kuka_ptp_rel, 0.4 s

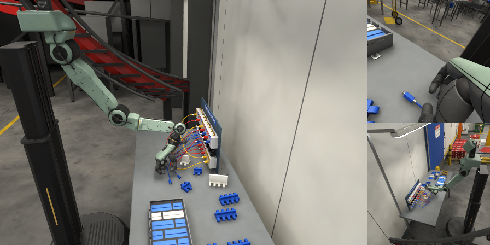R joints 11 28 54 -25 -108 164, 541 -205 36, 13 -28 -95, -98 -16 -9, 13, tips 22 34 129, 23 79 131, 8 53 90, -13 48 80. Torso joints 826. Base. Camera 387 -1327 885, 19 88 -43, 98 -21 1

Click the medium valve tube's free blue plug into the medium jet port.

PTP_REL {A1 2.24, A2 2.52, A3 -6.88, A4 -0.52, A5 4.99, A6 -0.33}
GRIP(13.3)
